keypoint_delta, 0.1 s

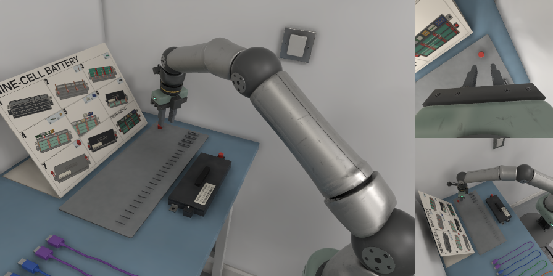R -98 529 914, -12 98 13, 74 0 67, 31. Camera 1379, 4 54 84, 100 -8 0

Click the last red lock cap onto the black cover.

R481502514496498509499498504
